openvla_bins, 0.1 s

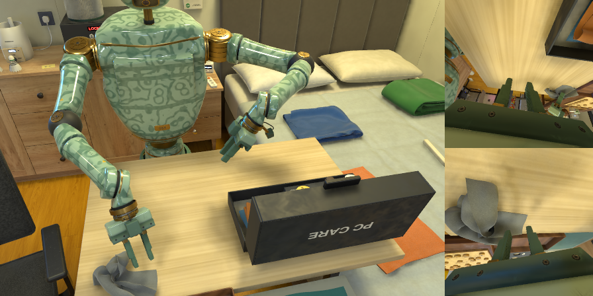R -207 287 880, 30 94 15, 83 -33 44, 31. L 8 22 1076, -59 70 41, 11 57 -82, 29. Base. Camera 811, 0 -81 -59

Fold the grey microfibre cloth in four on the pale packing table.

129 133 129 128 127 127 72 124 124 133 128 123 134 66 128 128 128
